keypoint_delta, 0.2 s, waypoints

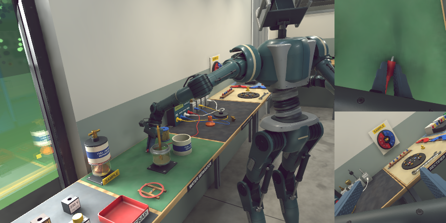R 791 379 1603, -58 7 81, 78 34 52, 110. L -144 552 1123, -29 94 -19, -54 0 84, 14. Base. Camera 567, -3 31 95, 100 10 0

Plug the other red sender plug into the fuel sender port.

L507486504505500488490500509
